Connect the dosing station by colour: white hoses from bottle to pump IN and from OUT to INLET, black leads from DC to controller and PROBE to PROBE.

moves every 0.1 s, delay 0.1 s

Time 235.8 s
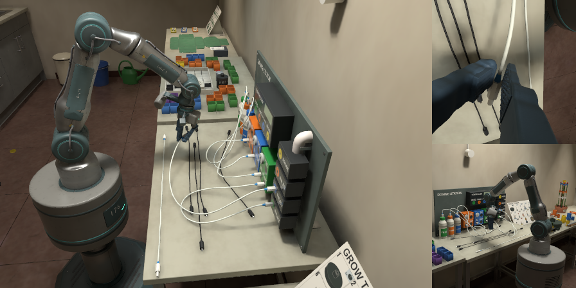C534 R468683527481598506411481541012e404566500

R520475473498517497500
R523482470499518497500
R525492469499518497500
R527500469498517497500
R530507473498517496500
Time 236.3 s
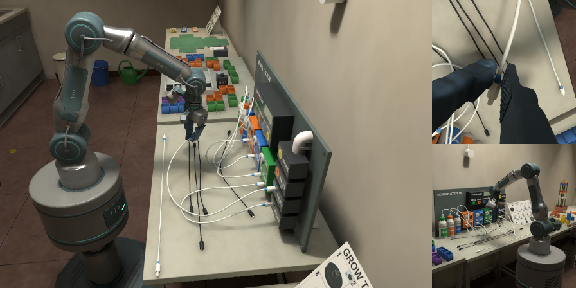C534 R479675512488599509426485566012e403565495

R533510478499517496500
R536512483499517496500
R537514487499518497500
R538514491499518496500
R539514494500517496500
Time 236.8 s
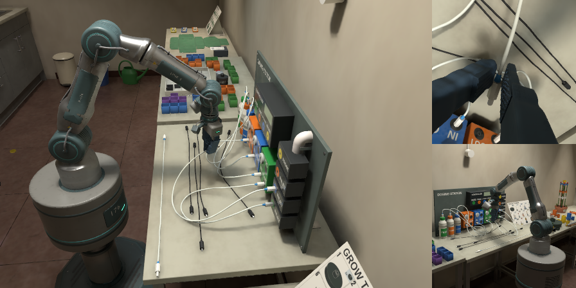C534 R498682502496599509452490587012e416570492

R539515497500517496500
R538516498500517496500
R535515500500516496500
R531514501501514497500
R526514501500509497500
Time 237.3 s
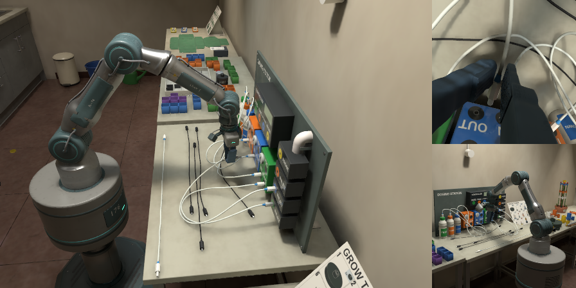C534 R519691500504600509481492598012e431579492

R523514501500504498500
R518513502
R513512501
R507506501
hold
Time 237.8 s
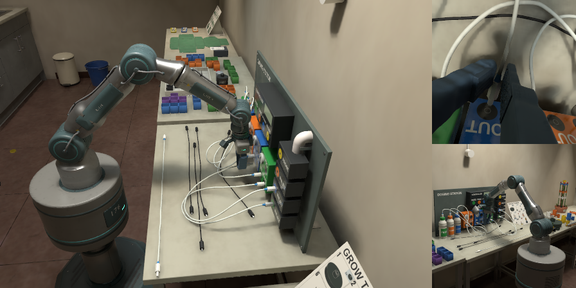C534 R530699500506599509487492599012e441588492

hold
hold
hold
hold
R503499500500501500500
R507499500
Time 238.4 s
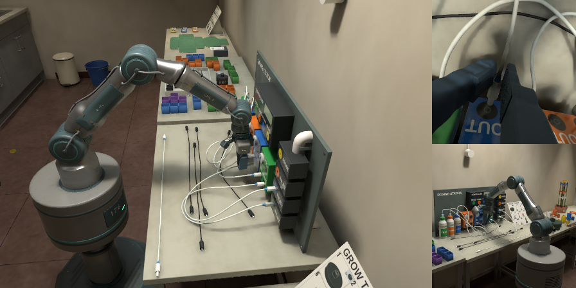C534 R531699500507599509487492599012e442589492

R507499500
R506498500
R505498500
R504498501
R505497500
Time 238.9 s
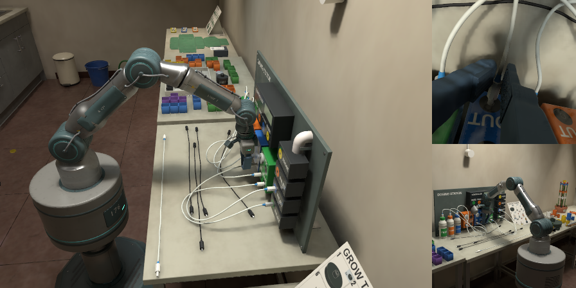C534 R534699501506599509488492599012e444591492

R506497500
hold
hold
hold
hold
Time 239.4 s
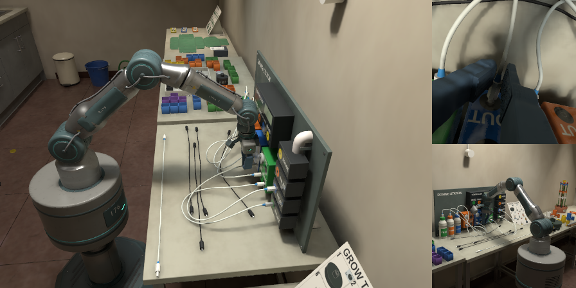C534 R535699501506599509488492599012e446593493

R501498499
R498499499500501499510
R498499499500501499506
hold
R498498499
hold
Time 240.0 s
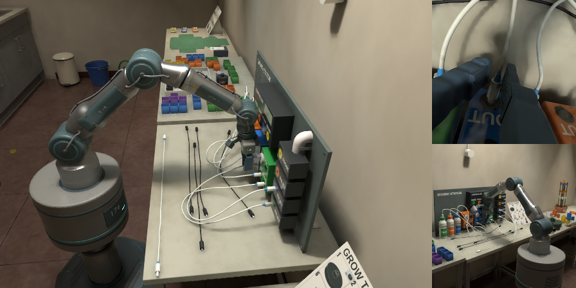C534 R535699501507599509488492599018e445592493

R496500498501499498500
R493502498501498495500
R492503498501497494500
R492502499501498495500
R496501497
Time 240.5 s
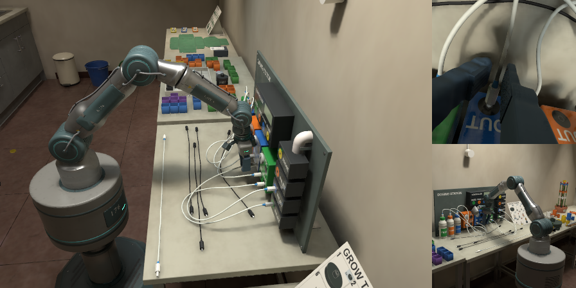C534 R533700500512599510485492599018e442589492

R500499495500499499500
R501499496
hold
hold
R499499499500501500482
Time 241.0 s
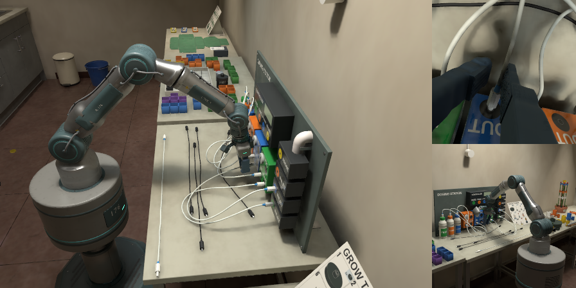C534 R533701499515598510483492598018e441588491

hold
hold
hold
hold
hold
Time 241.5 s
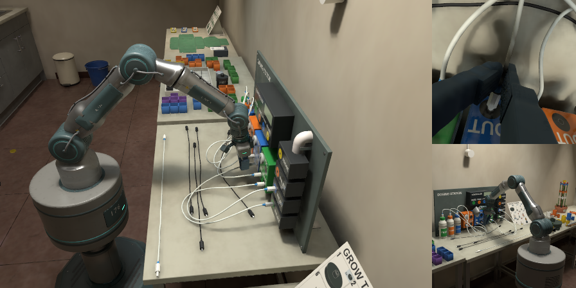C534 R533701499515598510484492598004e441588491

R501498499
R504496500
R508495500
R512495501
R516495501500500498500
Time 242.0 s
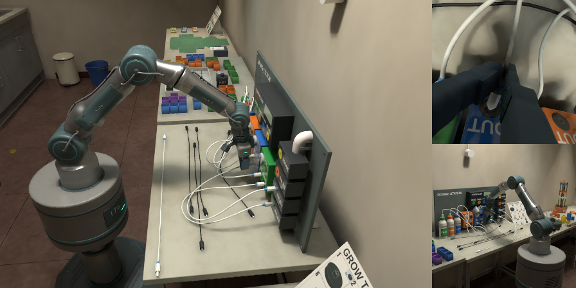C534 R533700500513599510484492598004e442589491

R519496501
R520496501
hold
R515497501
R509498500
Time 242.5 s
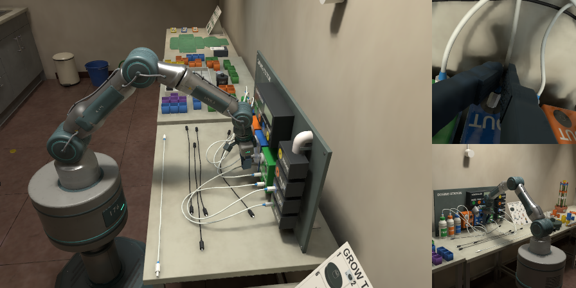C534 R535700500512599510483492598004e444591492

R505498499
R501499499
R499499499
hold
hold
